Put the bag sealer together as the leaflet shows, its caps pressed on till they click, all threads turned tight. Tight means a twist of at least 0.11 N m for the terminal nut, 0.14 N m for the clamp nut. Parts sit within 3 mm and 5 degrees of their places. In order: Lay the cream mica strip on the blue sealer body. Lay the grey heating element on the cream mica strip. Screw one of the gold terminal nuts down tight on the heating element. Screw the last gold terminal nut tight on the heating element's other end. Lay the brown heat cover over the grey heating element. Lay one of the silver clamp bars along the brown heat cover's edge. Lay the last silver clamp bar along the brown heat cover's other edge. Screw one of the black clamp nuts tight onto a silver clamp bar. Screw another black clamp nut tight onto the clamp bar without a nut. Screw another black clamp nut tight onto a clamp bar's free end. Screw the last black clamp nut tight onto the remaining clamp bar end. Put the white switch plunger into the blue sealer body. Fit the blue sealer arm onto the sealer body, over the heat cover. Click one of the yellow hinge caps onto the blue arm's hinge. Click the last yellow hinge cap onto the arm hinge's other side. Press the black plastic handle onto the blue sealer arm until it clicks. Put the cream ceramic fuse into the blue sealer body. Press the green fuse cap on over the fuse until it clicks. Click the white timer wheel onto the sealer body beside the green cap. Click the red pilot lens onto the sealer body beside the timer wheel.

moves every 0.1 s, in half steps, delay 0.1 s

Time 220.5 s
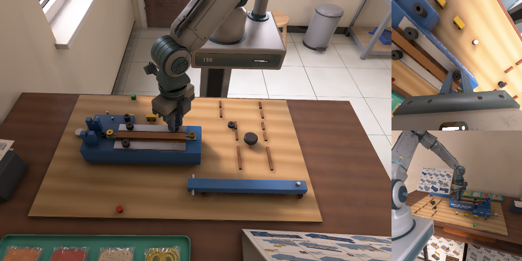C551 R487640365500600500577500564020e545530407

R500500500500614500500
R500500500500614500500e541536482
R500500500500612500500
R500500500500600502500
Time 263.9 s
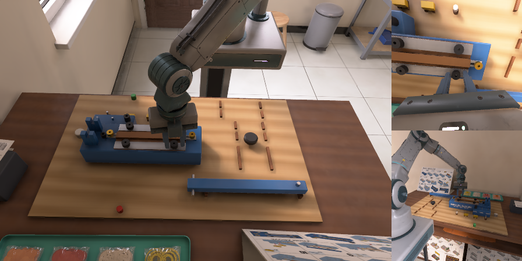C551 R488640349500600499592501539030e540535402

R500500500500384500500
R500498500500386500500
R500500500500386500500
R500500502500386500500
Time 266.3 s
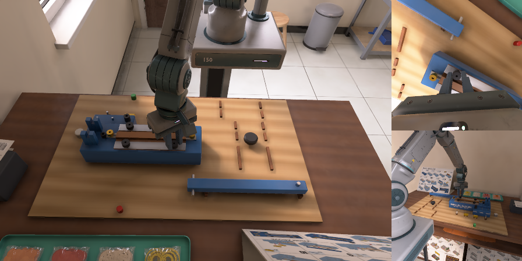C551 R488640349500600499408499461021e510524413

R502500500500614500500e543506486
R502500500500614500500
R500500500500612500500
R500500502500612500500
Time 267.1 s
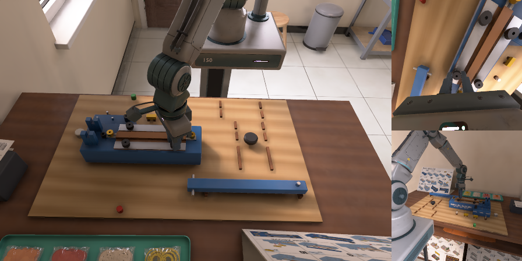C551 R488640349500600499469500595021e526527408

R502500500500598500500
R502500500500584500500
R502500500500568500500e529512489
R502500500500556500500
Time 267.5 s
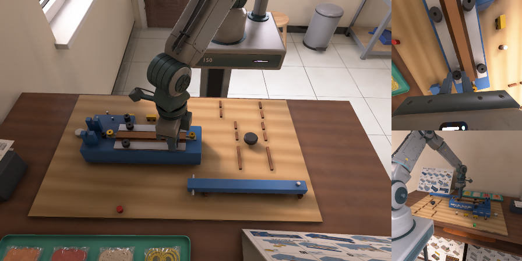C551 R488640349500600500531501595021e532530405

R502500500500548500500
R502500500500546500500
R502500500500548500500
R502500500500548500500
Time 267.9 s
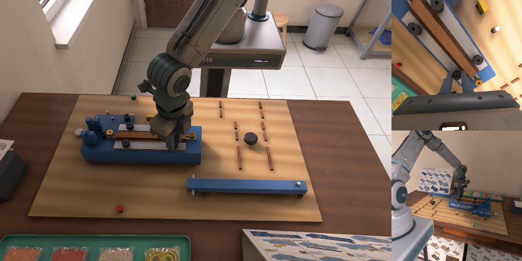C551 R488640349500600500563501578021e536532404

R502500500500548500500
R502500500500546500500
R502500500500546500500
R502500500500548500500
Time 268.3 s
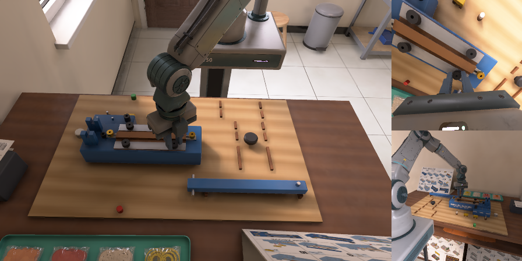C551 R488640349500600500585500552021e539534403

R502500500500548500500
R502500500500548500500
R502500500500548500500
R500500502500544500500
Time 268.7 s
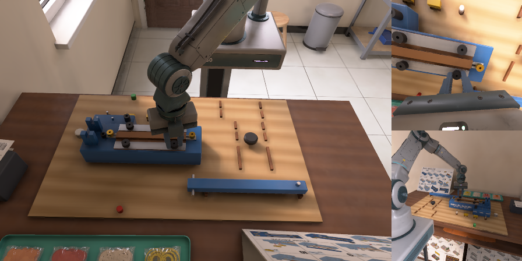C551 R488640349499600500598501520021e542536402

R500500502500534500500
R502500502500522500500
R502500502500518500500
R502500502500516500500
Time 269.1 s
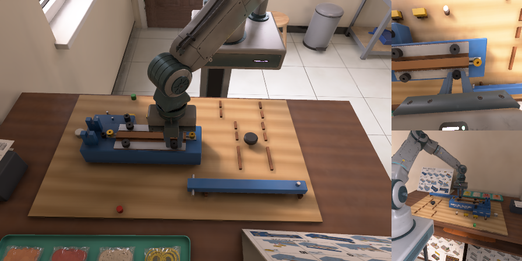C551 R488640349499600499600501500020e544537401

R502500502500516498500
R502500502500516498500
R502500502500516500500
R502500502500516500500
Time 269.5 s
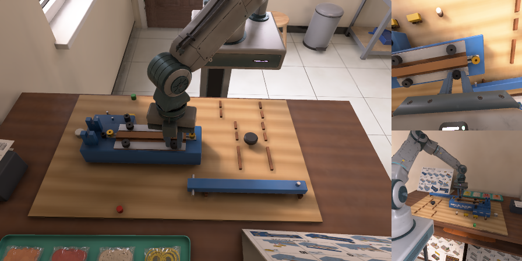C551 R488640349499600499599500489020e544538401

R502500502502516500500
R502500502502516498500
R502500502500516498500
R500500500500498500500
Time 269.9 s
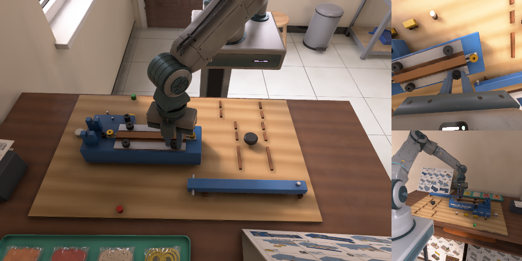C551 R488640349500600499597500477020e545539401

hold
hold
hold
hold
R500500500500508500500
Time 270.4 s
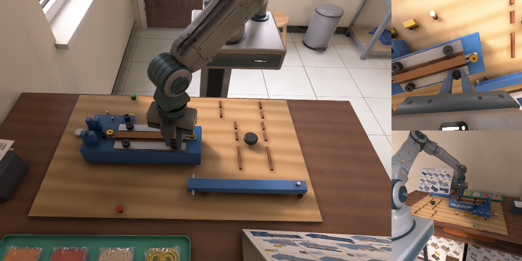C551 R488640349499600499598501480020e545539401

R500500500500518500510
hold
R500496500500506500500
R500480502
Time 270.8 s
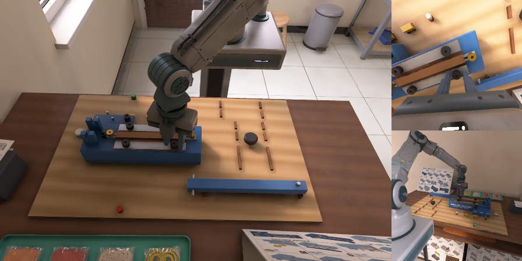C551 R488640349499600500596500473030e546539400

R500464502500498500500
R500464510500486500500
R499476522500472500496
R496490540500450500500
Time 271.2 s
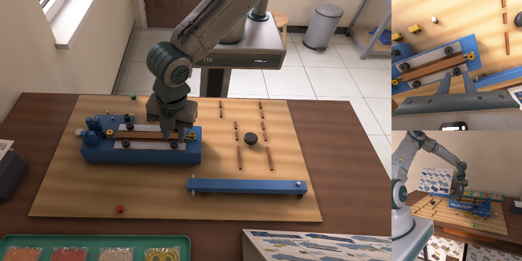C551 R488634351499600499598501482026e546534404

R496496552500430500500
R493498562500416500500
R495500568500410500500
R495500570500408500500
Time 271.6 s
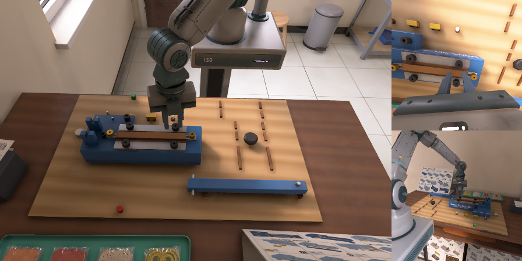C551 R486633364499600499592501538026e540524412

R495502568502408500500
R493514566502412500500
R495530562502416500500
R495540562500418500500
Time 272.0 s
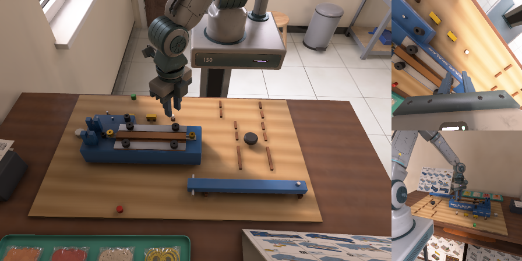C551 R485636378499600499551501586026e531516420

R495542558500420500500
R496540548500436500500
R496538534502454500500
R499542518502474500500
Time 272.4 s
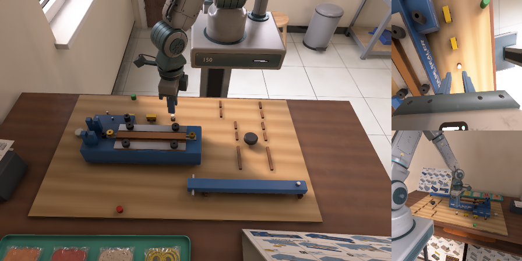C551 R484645388499600499506501600026e523515422

R500542506
R500528502
R500510500
hold
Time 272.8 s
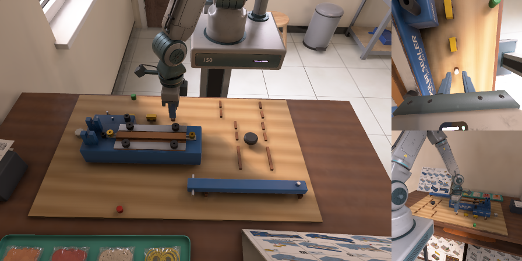C551 R484651388499600500502500600026e520518418

hold
R500510498
R500518498
R498520500
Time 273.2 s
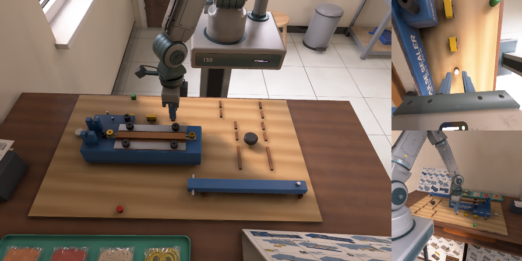C551 R484653388499600500502500600026e519519417

R498514500
hold
hold
R500500500
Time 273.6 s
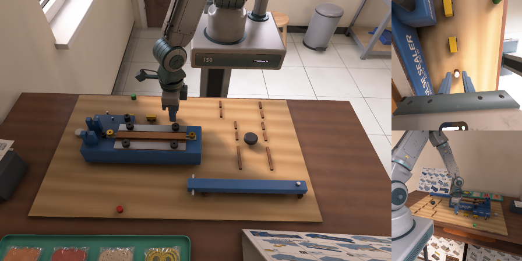C551 R484655388499600500502500600026e518520416

hold
R500500500500500500474
hold
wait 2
R500496500
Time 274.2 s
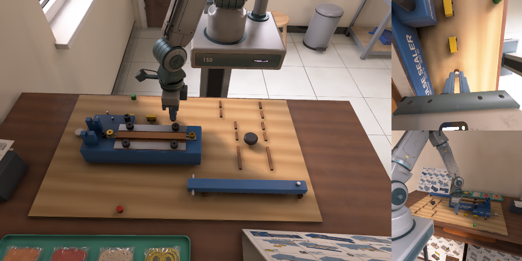C551 R484655388499600500502500600010e518520416

R500480500
R498464500
R486452491
R471450481
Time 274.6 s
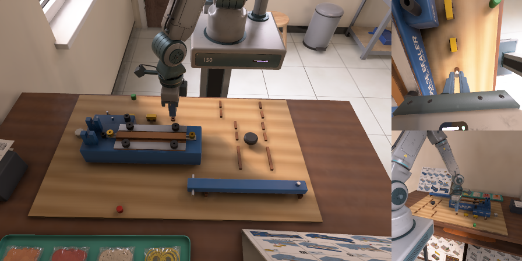C551 R483648388499600499502501600010e520517420

R444448463
R424444448500498500500
R411442440
R405442439e471522477
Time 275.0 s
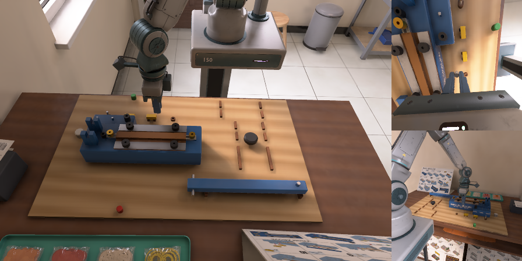C551 R468636378499600500501500600010e517517419

R405452437500498500500e465532470
R405464437e456540466
R407476438498498502500e448548464
R411486442498498502500
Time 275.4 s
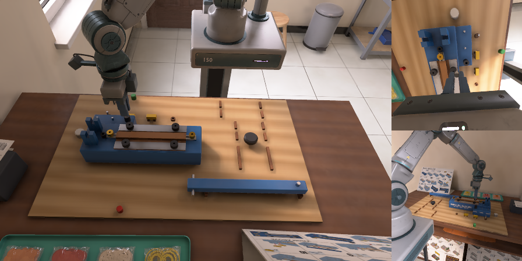C551 R448628364499600500500500600010e509526412

R434500457
R457514472
R479530485
R492538494
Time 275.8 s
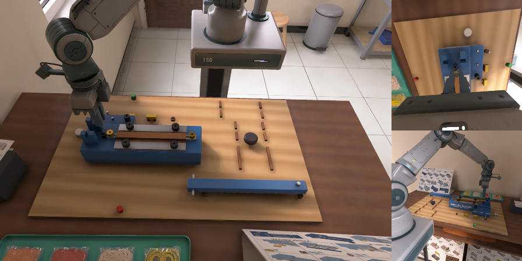C551 R438630357499600499499501600010e501534407

R498528500
R502510502
hold
hold
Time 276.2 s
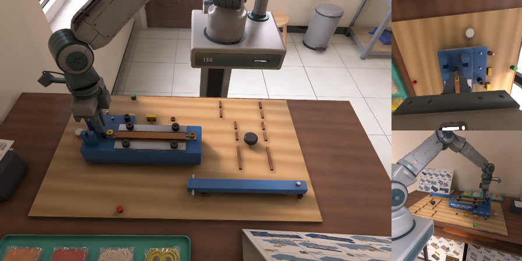C551 R438634358499600499499501600010e501535406

R500500498
R500504498
R500508498
R500510500
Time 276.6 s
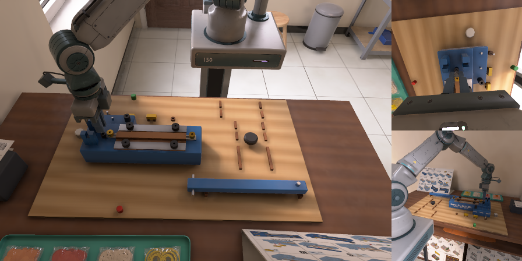C551 R438635357499600499499501600010e500536406

R500510500
R500510500
R500510500
R500510500
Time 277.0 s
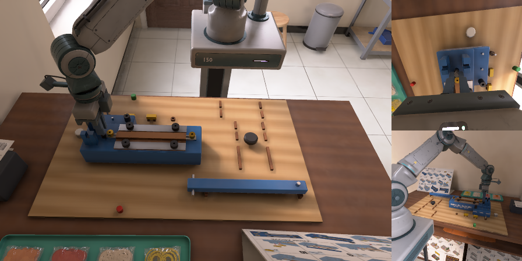C551 R438637357499600499499501600010e500537405

R500510500
R500508500
R500506500
R500502500
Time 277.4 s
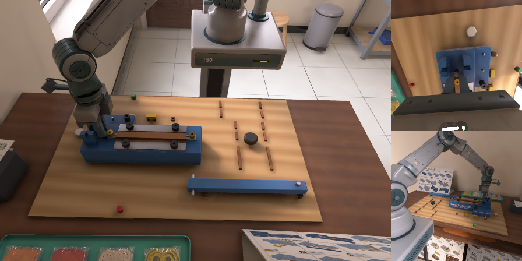C551 R438639357499600499499501600010e500538405

hold
hold
R500500500500500500510
hold
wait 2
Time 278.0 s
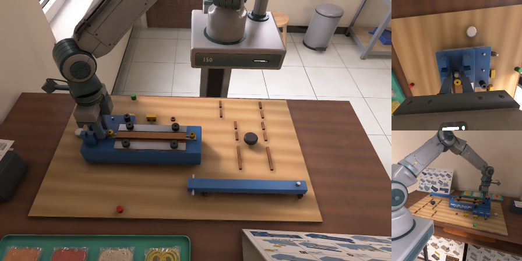C551 R438639357499600499499501600020e500538405

R500490500
R500470500
R502450500
R504440500
R516452495
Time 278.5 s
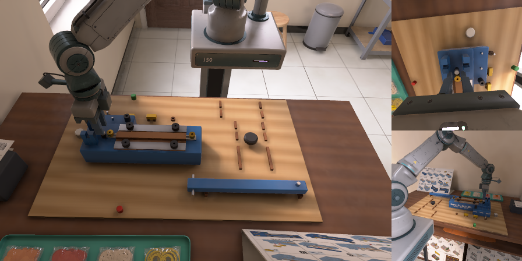C551 R438632357499600499499501600020e501534407

R535476490
R563500481500500498524
R591510472
R608514467
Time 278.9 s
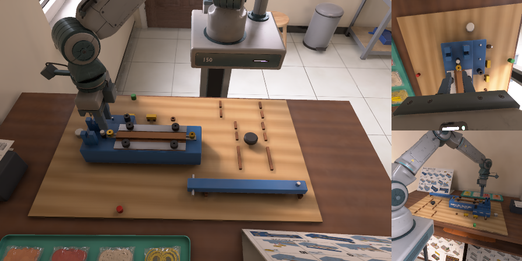C551 R448628354500600499499501600044e509530408

R616516465
R618518465
R618518465
R618516463
